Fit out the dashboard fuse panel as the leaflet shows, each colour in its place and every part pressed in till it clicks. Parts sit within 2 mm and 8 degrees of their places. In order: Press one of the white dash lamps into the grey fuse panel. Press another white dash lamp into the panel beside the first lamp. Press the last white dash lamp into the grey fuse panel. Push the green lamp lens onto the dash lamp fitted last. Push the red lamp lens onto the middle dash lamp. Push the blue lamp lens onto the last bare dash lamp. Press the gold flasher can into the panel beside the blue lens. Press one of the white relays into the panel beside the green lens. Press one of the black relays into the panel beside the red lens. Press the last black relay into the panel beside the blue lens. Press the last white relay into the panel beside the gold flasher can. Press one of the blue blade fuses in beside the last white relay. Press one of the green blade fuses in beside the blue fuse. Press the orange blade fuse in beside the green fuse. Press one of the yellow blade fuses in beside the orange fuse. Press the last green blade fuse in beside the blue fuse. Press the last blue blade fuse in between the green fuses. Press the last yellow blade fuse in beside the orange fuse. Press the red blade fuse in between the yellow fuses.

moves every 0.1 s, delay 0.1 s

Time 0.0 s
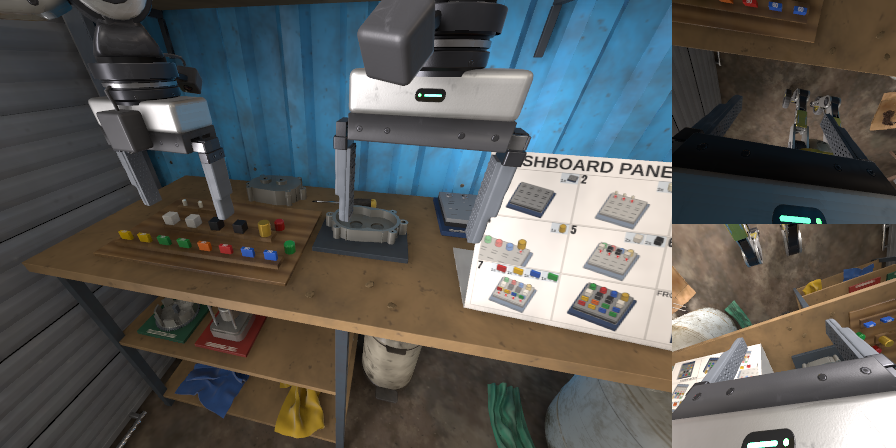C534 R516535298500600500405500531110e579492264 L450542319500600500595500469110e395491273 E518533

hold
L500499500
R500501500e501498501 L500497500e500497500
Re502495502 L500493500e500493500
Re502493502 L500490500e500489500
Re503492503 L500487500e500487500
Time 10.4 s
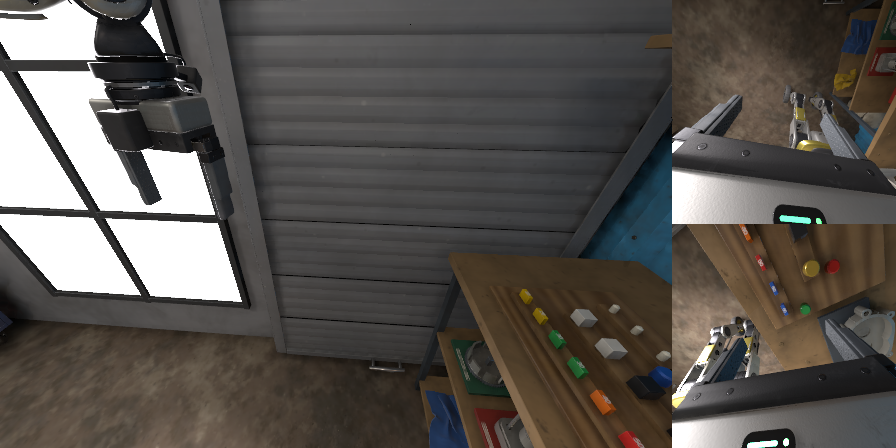C534 R607581253500600500595500470110e623535187 L450542319500600500595500469110e395491274 E518533

B555501532
R500500502 B560502535
B562502536
B562502536
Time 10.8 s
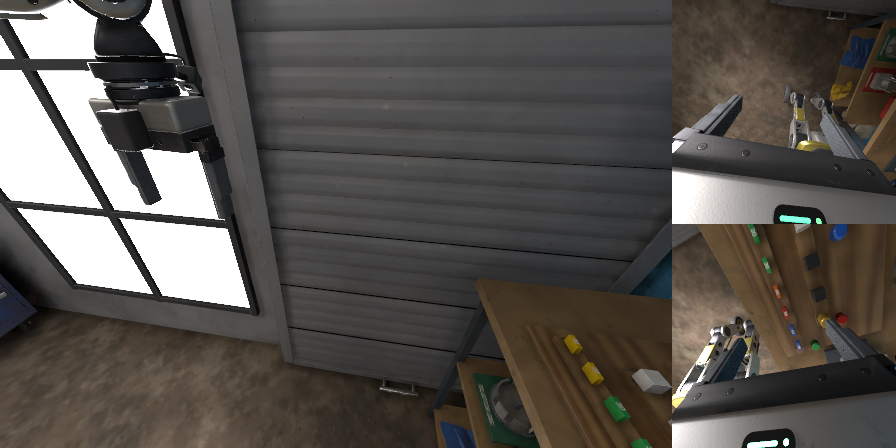C534 R607581253499600500595500470110e623535188 L450542319500600500595500469110e395490275 E518533

L499500500 B558502534
B551502530
B542501525
B531501519
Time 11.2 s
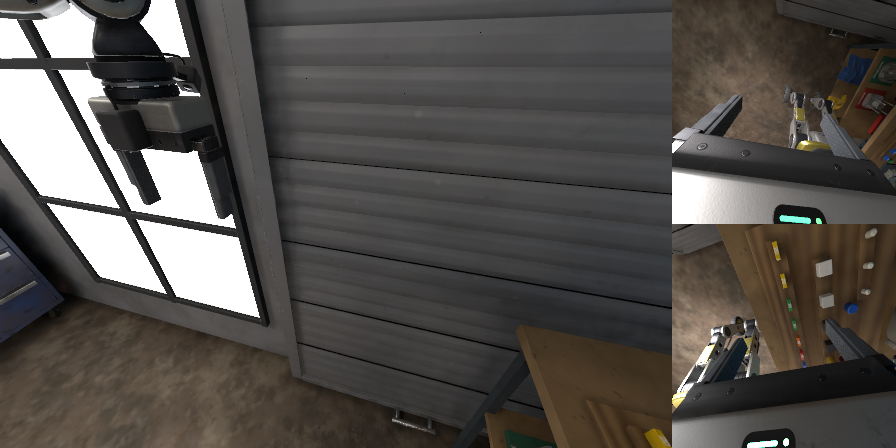C534 R607581253499600499595500470110e623535186 L450542319500600500595500469110e395490273 E518533

R500500498 B518500511
hold
L500499498
hold
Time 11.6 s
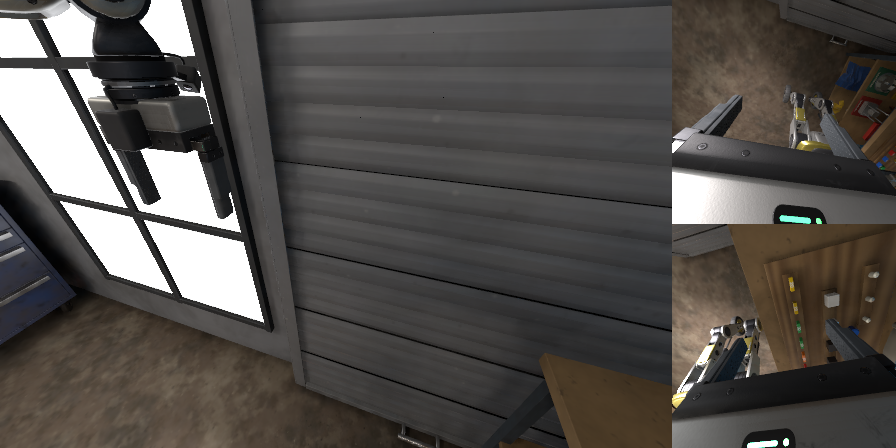C534 R607581253499600499595500470110e622535183 L450542319500600500595500469110e395490272 E518533

hold
hold
hold
L500500499
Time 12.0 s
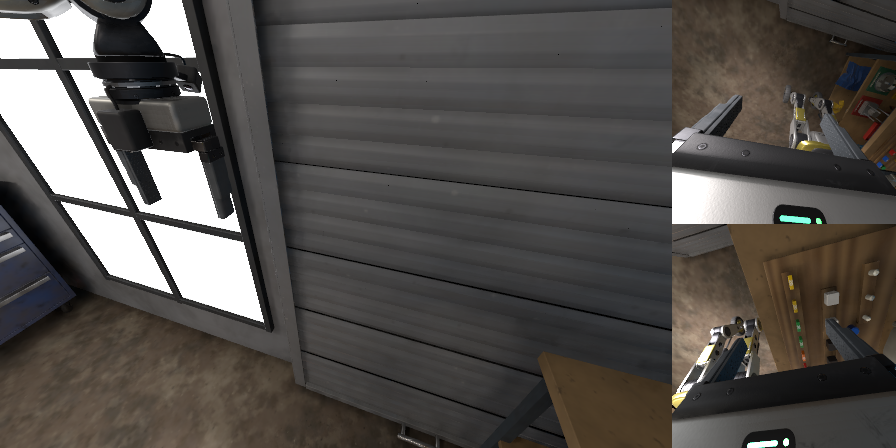C534 R607581253500600500595500470110e622535183 L450542319500600500595500469110e395490273 E518533

hold
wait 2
E497500
E481500
E454499
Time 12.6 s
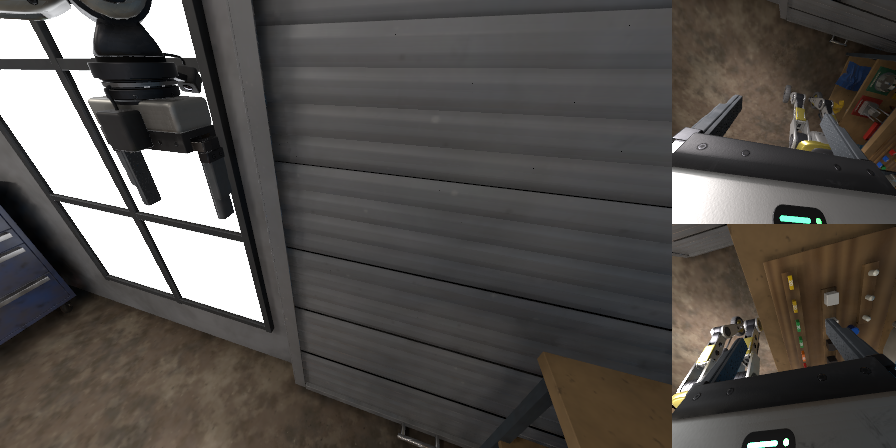C534 R607581254500600500596500470110e622535184 L449542319500600500595500470110e395490272 E517533

E421499
E391498
E367498
E353498
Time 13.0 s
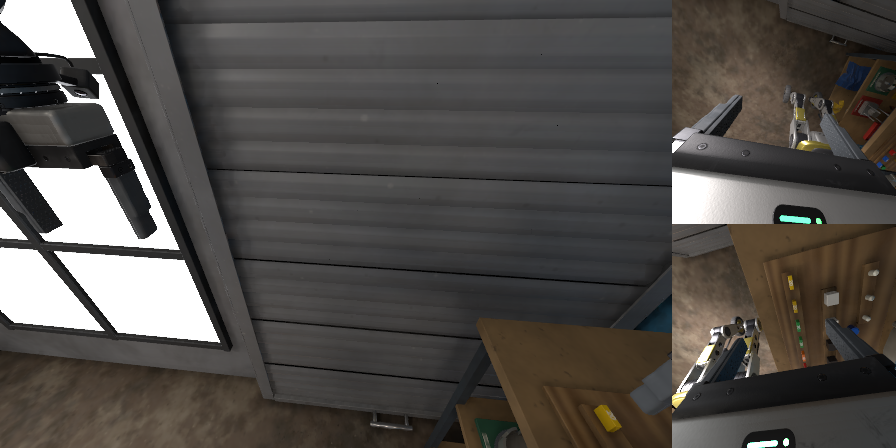C534 R591581289500600500600500505110e629535228 L420542296500600500600500505110e385491233 E497533

E348498
E355498
E371498
E397498
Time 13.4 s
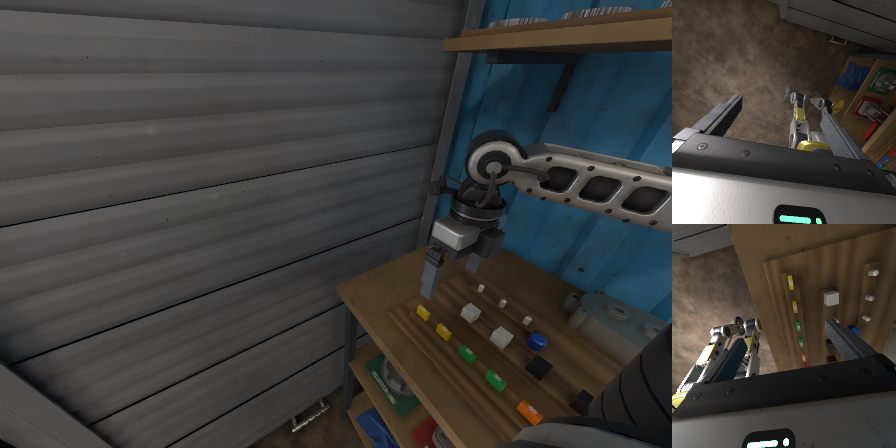C533 R541581329500600499581500558110e606535298 L394542242500600500581500558110e398491170 E464532

E429499
hold
hold
hold
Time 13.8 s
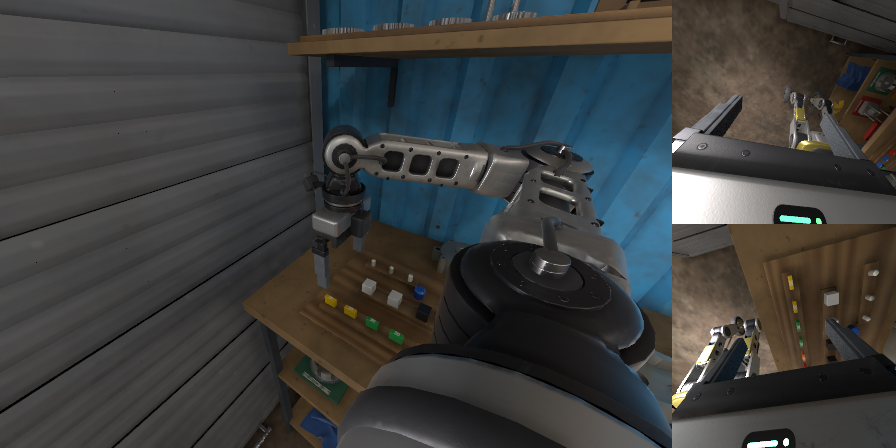C533 R500581337500600499554500584110e571535333 L395542202500600500554500584110e426491137 E443532

hold
hold
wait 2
R505501504
R512502508500500500483
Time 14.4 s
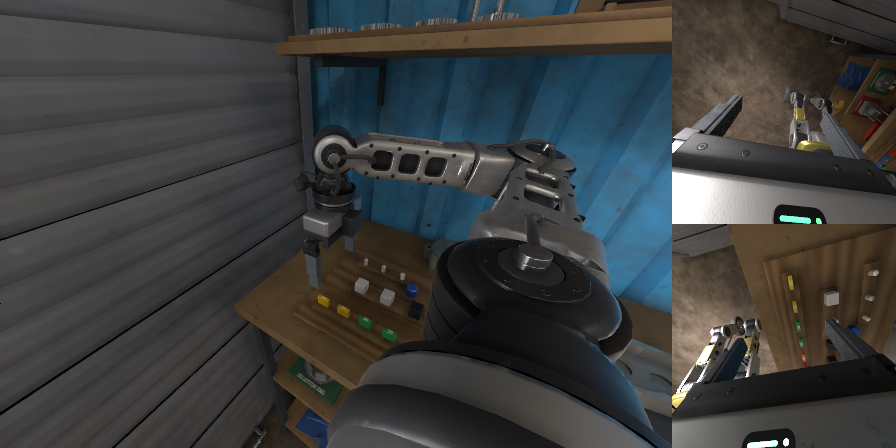C533 R499581337500600499553500585110e571535333 L395542201500600500553500585110e426491136 E442532

R521503514
R529504521500500500476
R536506526
R540508528500500500483
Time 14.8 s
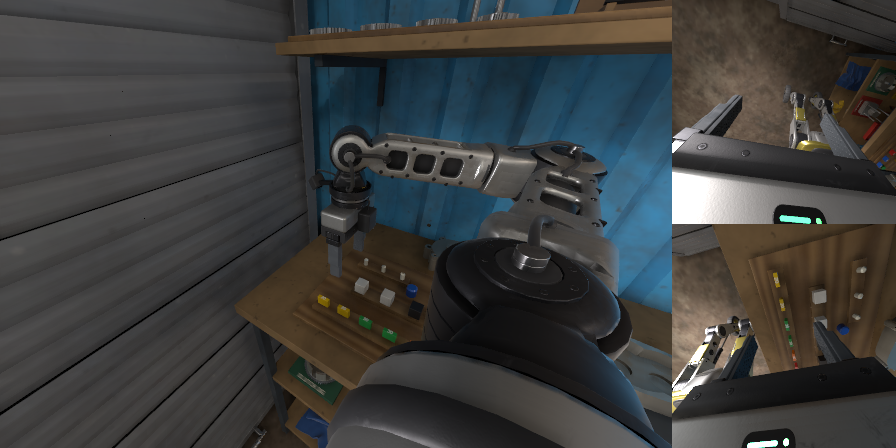C533 R507582343500600499553500585075e577535328 L395542201500600500553500585110e426491136 E442532

R542510529e522500476
R541513529501501500483e516502480
R540516529e513500483
R539520527500500500483e509498487
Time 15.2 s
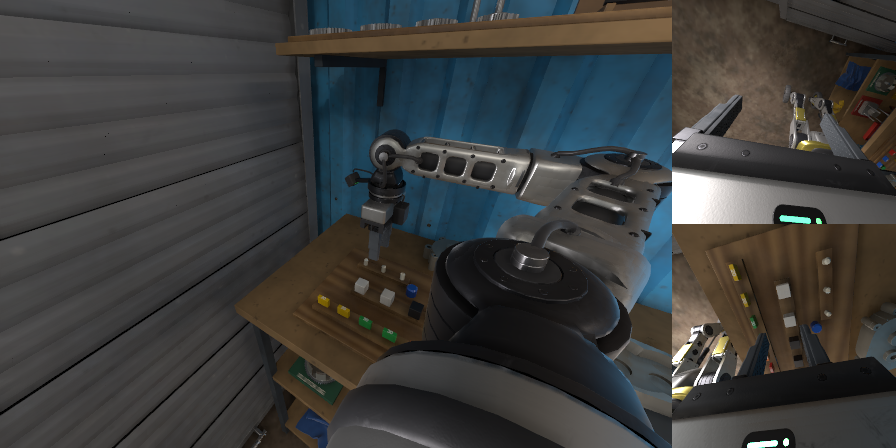C533 R527588357500600500554501584041e587534316 L395542201500600500553500585110e426491136 E442532

R536526525e506500492
R532531523
R524535518
R517536512501501499500
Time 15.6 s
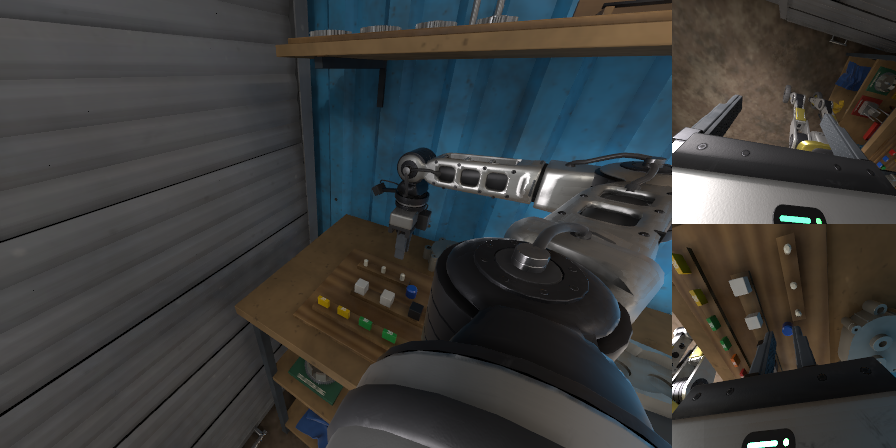C533 R541599367499600499554501584024e589535314 L395543201500600500553500585110e426491136 E442532

R508528506
R503519502501500500500
R501511500e500504500
R500505500
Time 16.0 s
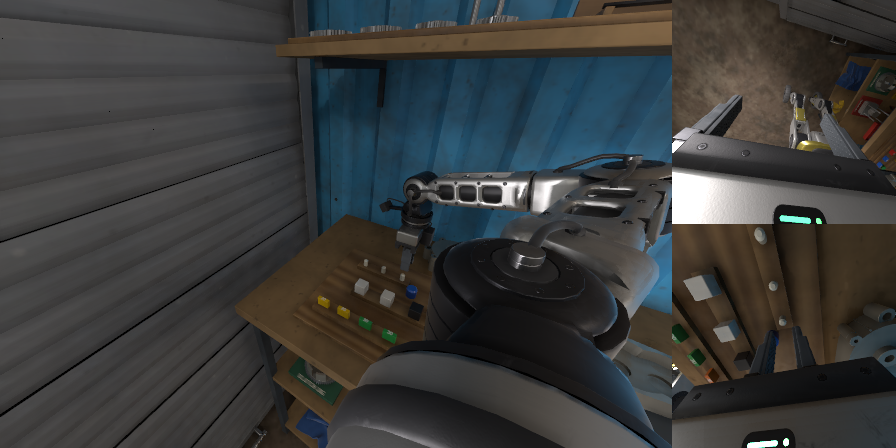C533 R546612370500600500554500584024e588535315 L395543201500600500553500585110e426491136 E442532

hold
hold
hold
R499504500
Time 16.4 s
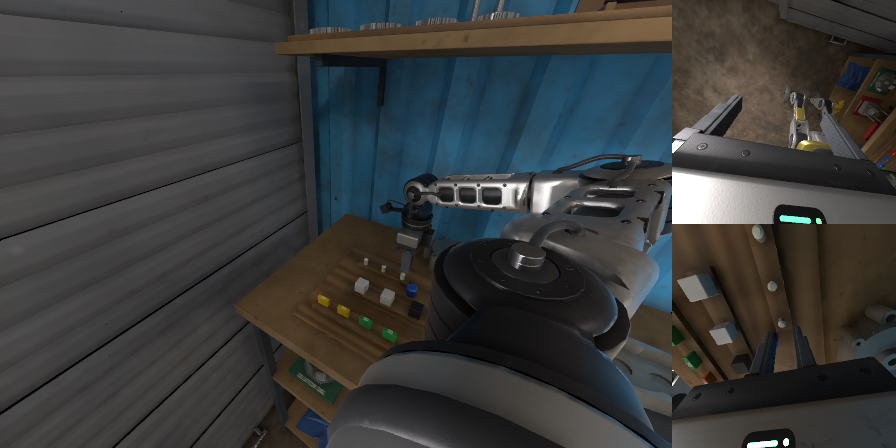C533 R546612370500600500554500584024e588535315 L395542201500600500553500585110e426491136 E442532

R498509501
R497515501
R497519501
R498517501
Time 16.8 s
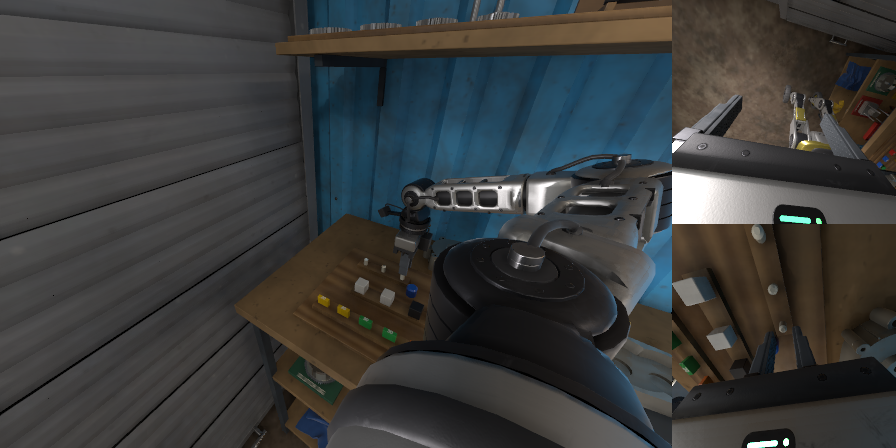C533 R545616370500600500554500584024e586535318 L395542201500600500553500585110e427491136 E442532

R499511500
R500505500
R500502500
hold
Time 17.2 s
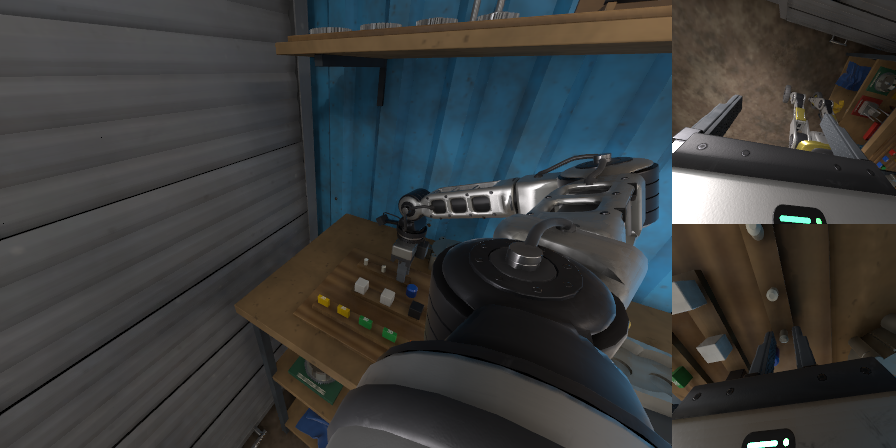C533 R544621370500600500554500584024e585536319 L395542201500600500553500585110e426491136 E442532

hold
R500500500500500500476
hold
hold
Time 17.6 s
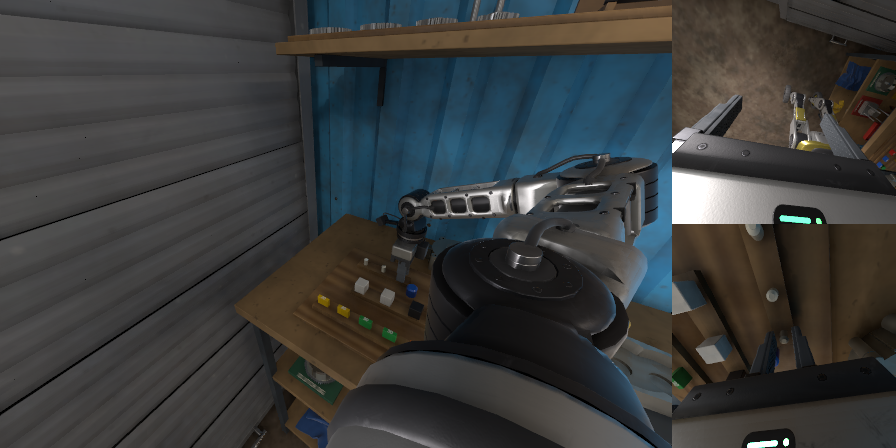C533 R544621370500600500554500584011e585536319 L395542201500600500553500585110e426491136 E442532

hold
R500499500
R500494500
R501488500
R507480502
